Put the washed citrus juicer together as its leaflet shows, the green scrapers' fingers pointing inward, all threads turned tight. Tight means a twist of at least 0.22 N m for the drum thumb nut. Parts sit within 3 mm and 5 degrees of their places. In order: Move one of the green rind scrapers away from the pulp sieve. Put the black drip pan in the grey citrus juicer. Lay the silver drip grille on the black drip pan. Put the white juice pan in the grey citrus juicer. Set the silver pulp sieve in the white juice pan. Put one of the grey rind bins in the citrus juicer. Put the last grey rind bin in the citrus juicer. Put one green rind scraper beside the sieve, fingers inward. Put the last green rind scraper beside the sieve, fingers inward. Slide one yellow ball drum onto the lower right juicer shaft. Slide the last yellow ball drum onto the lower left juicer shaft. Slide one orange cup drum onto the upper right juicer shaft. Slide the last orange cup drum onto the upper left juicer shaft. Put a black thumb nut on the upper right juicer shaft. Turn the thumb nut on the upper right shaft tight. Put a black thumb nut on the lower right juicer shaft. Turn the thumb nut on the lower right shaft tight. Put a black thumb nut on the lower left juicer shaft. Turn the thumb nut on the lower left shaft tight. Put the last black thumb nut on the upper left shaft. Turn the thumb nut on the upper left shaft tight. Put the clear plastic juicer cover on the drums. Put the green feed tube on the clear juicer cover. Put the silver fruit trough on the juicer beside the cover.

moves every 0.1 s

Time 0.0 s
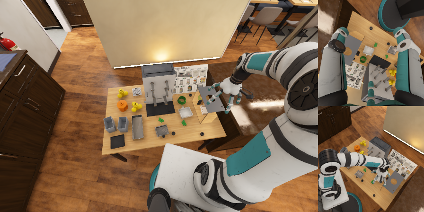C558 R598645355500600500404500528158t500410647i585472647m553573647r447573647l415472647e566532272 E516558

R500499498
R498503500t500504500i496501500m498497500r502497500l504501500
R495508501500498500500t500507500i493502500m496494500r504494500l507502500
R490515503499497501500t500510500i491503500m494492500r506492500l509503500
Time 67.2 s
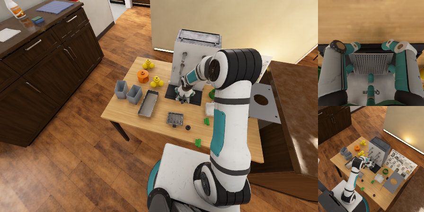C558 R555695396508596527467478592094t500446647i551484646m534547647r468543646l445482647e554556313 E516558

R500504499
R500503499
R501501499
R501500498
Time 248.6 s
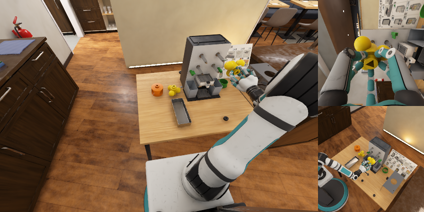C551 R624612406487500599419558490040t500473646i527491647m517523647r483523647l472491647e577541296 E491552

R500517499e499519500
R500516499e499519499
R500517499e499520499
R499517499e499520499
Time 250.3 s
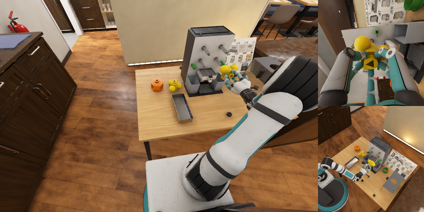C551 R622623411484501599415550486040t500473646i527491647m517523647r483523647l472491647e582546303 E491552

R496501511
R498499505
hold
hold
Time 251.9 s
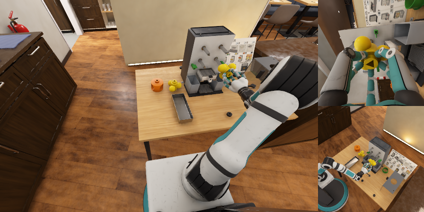C551 R621623415484501599415550486040t500473646i527491647m517523647r483523647l472491647e582547305 E491552

R498499507
R498499508
R498498509
R498498509
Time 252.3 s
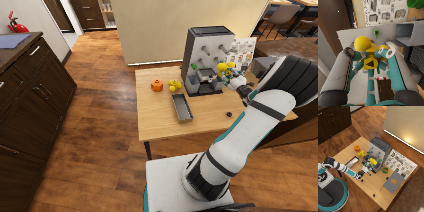C551 R620623419484501599415550486040t500473646i527491647m517523647r483523647l472491647e582548307 E491552

R498498509
R498498509
R498499509
R498499511
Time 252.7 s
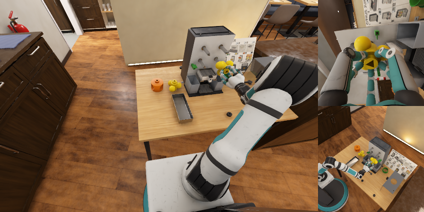C551 R619623424484501599415550486040t500473646i527491647m517523647r483523647l472491647e582549309 E491552

R497498515
R497499517
R497498519500501500500
R496498520
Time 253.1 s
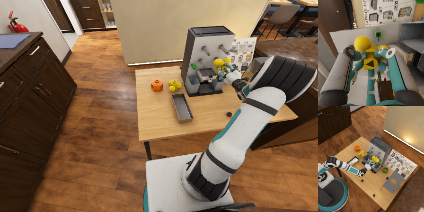C551 R618623432484501599415550486040t500473646i527491647m517523647r483523647l472491647e582551313 E491552

R496499520
R497499518
R498498515
R498498511
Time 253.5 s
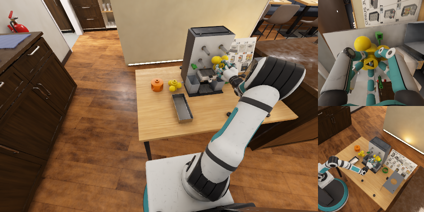C551 R617623440484501599415550486040t500473646i527491647m517523647r483523647l472491647e582554317 E491552

R498498507
R499499504
hold
hold
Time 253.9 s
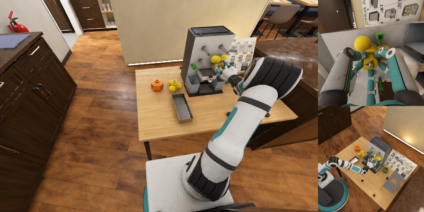C551 R616623442484501599415550486040t500473646i527491647m517523647r483523647l472491647e582555318 E491552

R500499501500500500500t500521488i469510480m481474480r519474480l530510481
Rt500510494i483506490m489485489r511485490l517506490
Rt500497499i499500497m500499497r500499497l501500498
Rt500492501i506498500m504505500r497505500l494498500
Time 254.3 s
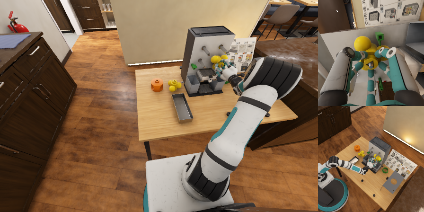C551 R617623442484501599415550485041t500473645i528491646m517524646r483524646l472491646e582555318 E491552

Rt500490501i507498500m504506500r496506500
Rm504506501r496506501l493498501
Rt500498500i503499500l497499500
Rm501501500r499501500l499500500
Ri499500500m500499500r500499500
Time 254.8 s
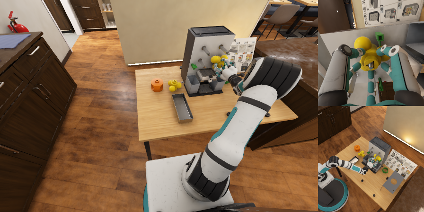C551 R617623442484501599415550486056t500465646i534489646m521529647r479529646l466489646e582555318 E491552

Rm499499500r501499500
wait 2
R500498494
R501498489
R502499483
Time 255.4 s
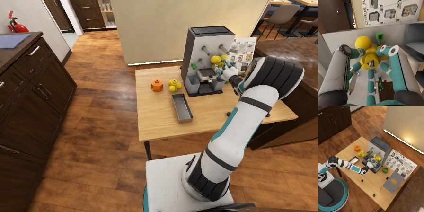C551 R617623440484501599415550486054t500465646i533489646m521529647r480529646l466489646e582554317 E491552

R502499477500499498500
R501499472499496496500
R498500470498493493500
R491501473497489489500
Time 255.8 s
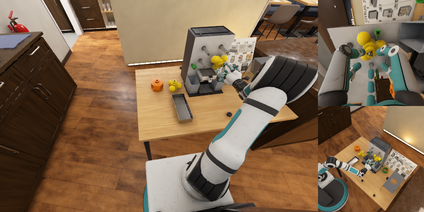C551 R617624429479504598419555481054t500465646i533489646m520528647r480529646l466489646e582551311 E491552

R483503478496485485500
R477504483495483482500
R471506488494481481500
R466507492494479480500
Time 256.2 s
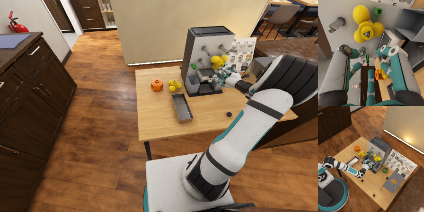C551 R607626421459519589443571459054t500465646i533489646m520528647r480529646l466489646e581548308 E491552

R462508495494479481500
R461508497494479481500
R460508498495478481500
R460509498495477482500
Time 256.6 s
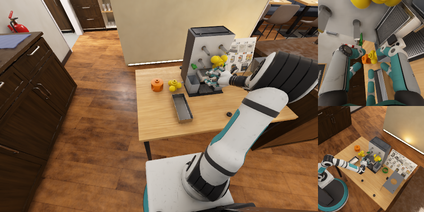C551 R589631419442541570482578440054t500465646i533489646m520528647r480529646l466489646e576546309 E491552

R460509499495477483500
R460509501495477483500
R461509502496477483500
R463509503496478483500
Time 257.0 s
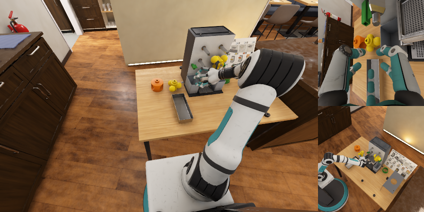C551 R571637419435562544525572436054t500465646i533489646m520528647r480529646l466489646e570547314 E491552

R464509505496478483500
R466508508497477483500
R469508510497478482500
R471508514498478482500
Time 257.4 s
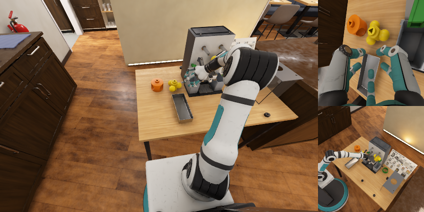C551 R557641422444580519564557448054t500465646i533489646m520528647r480529646l466489646e563550321 E491552

R472508517499478482500
R475508520500479481500
R476507522500480480500
R478506524501480480500
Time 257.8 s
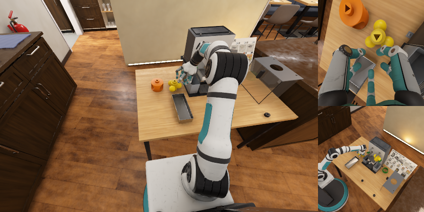C551 R546646430466594502590533473054t500465646i533489646m520528647r480529646l466489646e554557332 E491552

R479505525502480481500
R482504522502482483500
R485503519502485485500
R490502514502488489500
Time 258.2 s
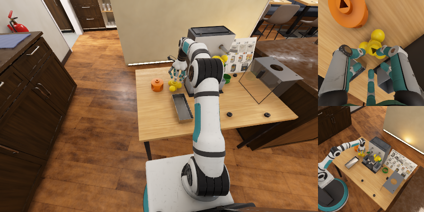C551 R539648440492600499600508501054t500465646i533489646m520528647r480529646l466489646e545567341 E491552

R493501509502492492500
R497499503501496496500
R500499500
hold
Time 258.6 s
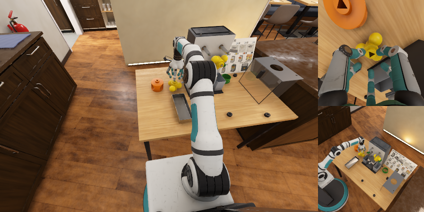C551 R537649443500600499600500508054t500465646i533489646m520528647r480529646l466489646e543570342 E491552

hold
R500499499
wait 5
R502499499
hold
hold
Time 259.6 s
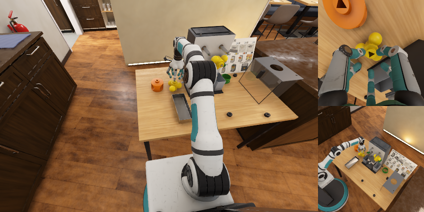C551 R537649443500600500600500508054t500465646i533489646m520528647r480529646l466489646e543570342 E491552

hold
R501504499
R501510499501500499500
R501515499
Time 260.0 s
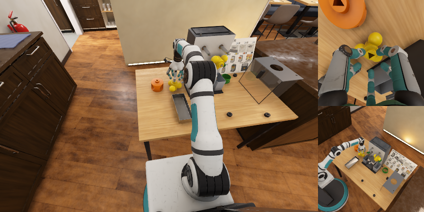C551 R537651443500600500600500508054t500465646i533489646m520528647r480529646l466489646e543570342 E491552

R500517500
R501519499
R501517499
R501512499
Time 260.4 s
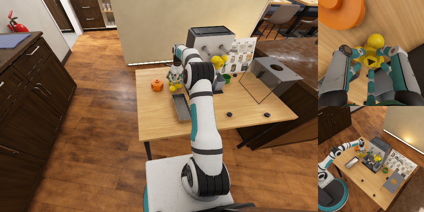C551 R537660443501600500600499508054t500465646i533489646m520528647r480529646l466489646e542572344 E491552

R501507499
hold
R500500499
hold
hold
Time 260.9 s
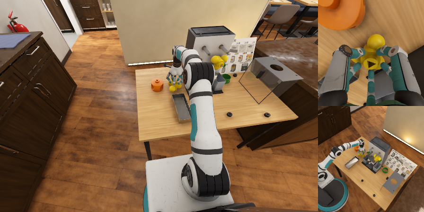C551 R537662443501600500600499508054t500465646i533489646m520528647r480529646l466489646e542573344 E491552

Rt500501500i499501500m499498500r501499500l501500500
Rt500504500i496502500m497496500r503496500l505501500
Rt500508500i493503500m495493500r505493500l508502500
Rt500510500i490503500m494491500r506491500l510503500
Rt500509500m497496500l508503500
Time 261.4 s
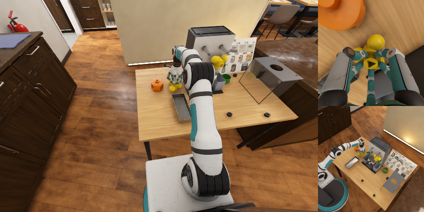C551 R537661443501600500600499508040t500472647i528491647m516523647r483523647l472491647e542573344 E491552

R501500499t500505498i491503496m494492496r505492496l509503496
R501501499500499500500t500505496i490503494m494491494r506491494l510504494
R501499499t500506496i489503494m493490494r507490494l512504494
R501495499t500508496i487504494m492489494r508489494l513505494
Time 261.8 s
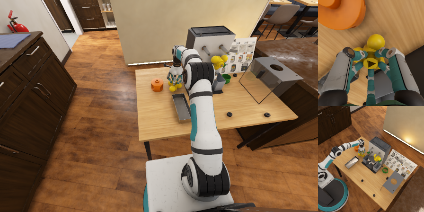C551 R537661443501600500600499509040t500472646i528491647m517522647r483523647l472490647e542573344 E491552

R501490499t500509496m491488493r508488493l514505493
R501485499t500510496i485505493r509487493l515506493
R500483499t500511495i484506492m490486492r510486492l517506492
R500483499i483506491m489485491r511485491l518507491
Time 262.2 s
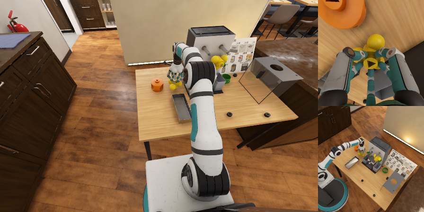C551 R537655443501600500600499509040t500472646i528491647m517522647r483523647l472490647e542571343 E491552

R500484499t500512495i481506491l519507491
R501487500t500513494i480507490m488483490r512483490l520507490
R501493499t500514493i479507489m487483489r513483489l521508489
R501497499t500515493i478507488m486482488r513482488l522508488
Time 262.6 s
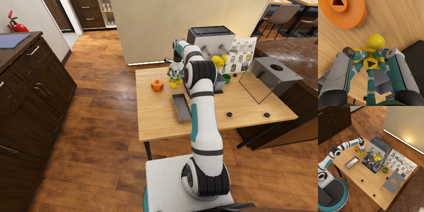C551 R537651443501600500600499509040t500472646i528491647m517522647r484523647l472490647e543570342 E491552

Rt500516492i477508487m486481487r514481487l523508487
Ri476508487m485480487r515480487l524509487
R501498498500501501500t500517492i475508486m484479486r515479486l526509486
R503497495500504503500t500518491i474509485m484478485r516478485l527509485
R506495491499508506500t500519490i473509484m483477484r517477484l528510484
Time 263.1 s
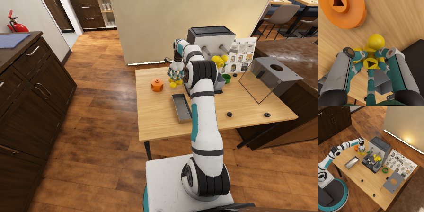C551 R538651443499600500600501508040t500472646i528491647m517522647r484523647l472490647e543569342 E491552

R510492487498513510500t500520490i472509483m482476483r517476483l529510483
R514489483497517513500t500520489i471510482m482475482r518475482
R516488479497520516500t500521488i470510481m481475481r518474481l531511481
R517487477497522517500t500522488i469510480m481474480r519474480
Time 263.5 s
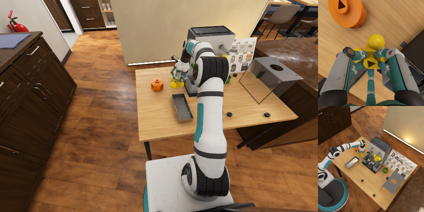C551 R542648435479598499596520481040t500472646i528491647m516522647r484523647l472490647e550562336 E491552

R517486477496523518500t500523487i468511479m480473479r520473479l532511479
R517487477495523519500i467511479m479472478r520472478l533512479
R518488477495523519500t500524486i466511477m479471477r521471477l534512477
R518487478495523518500
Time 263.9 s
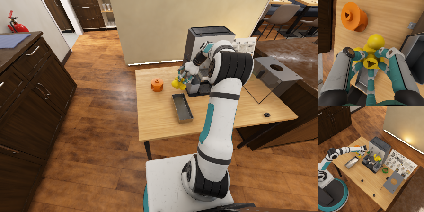C551 R548643427456590504578540452040t500472646i528491647m516522647r484523647l472490647e559554327 E491552

R518487478495523518500
R518488479495523519500
R518489479495523519500
R518489480495523518500
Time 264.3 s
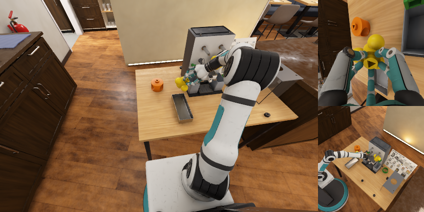C551 R556637417434573520536554424040t500472646i528491647m517522647r484523647l472490647e565548318 E491552

R519489480496522519500
R519489481496522519500
R519490482495522519500
R518491482495521520500
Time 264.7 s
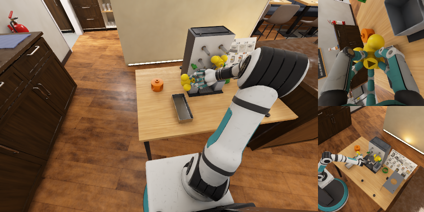C551 R563632410427557538497553415040t500472646i528491647m517522647r484523647l472490647e568543309 E491552

R519491483495521521500
R519492484496521521500
R519492484496521520500
R519493485496520521500
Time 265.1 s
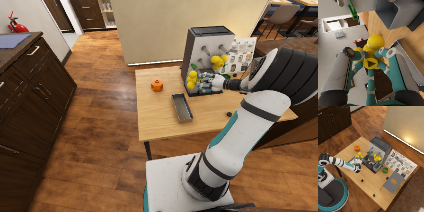C551 R572629404428536559454539420040t500472646i528491647m517522647r484523647l472490647e571541302 E491552

R519494487496519522500
R519495488496519522500
R518495490496519522500
R516496492497519523500
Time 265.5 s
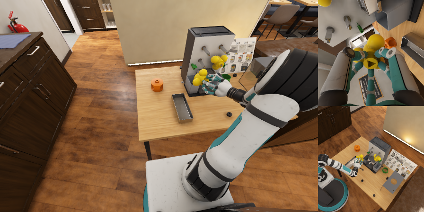C551 R582626399443517580420509441040t500472646i528491647m517522647r484523647l472490647e572540298 E491552

R514496495497519523500
R513496497497518523500
R510496500498518523500
R508497503498517522500
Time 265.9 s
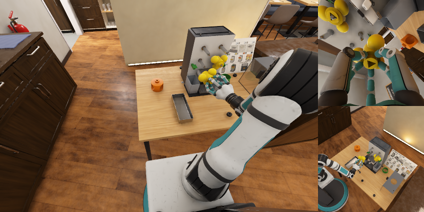C551 R588624398465504593409476466040t500472646i528491647m517522647r484523647l472490647e571539296 E491552

R504498507498515520500
R502498511498512517500
R499499515498508512500
R498499517499505507500
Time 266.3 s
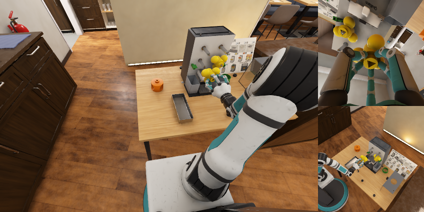C551 R590623404482500598414452485040t500472646i528491647m517522647r484523647l472490647e568538297 E491552

R497499516
R498499512500501501500
R499498506
hold
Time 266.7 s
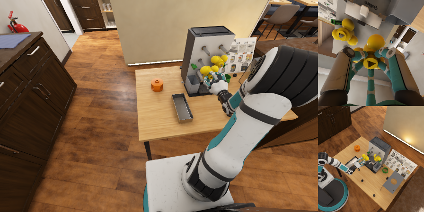C551 R589624409485501599415449487040t500472646i528491647m517522647r484523647l472490647e567539300 E491552

hold
hold
hold
R500499499501500500500
hold
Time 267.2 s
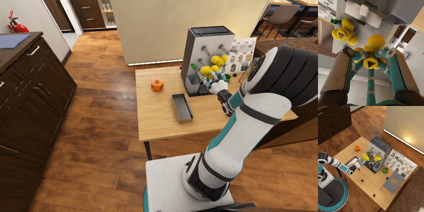C551 R589624409485500599415449487040t500472646i528491647m517522647r484523647l472490647e567539300 E491552

hold
hold
R500498501
R499498503
R499498506501499500500
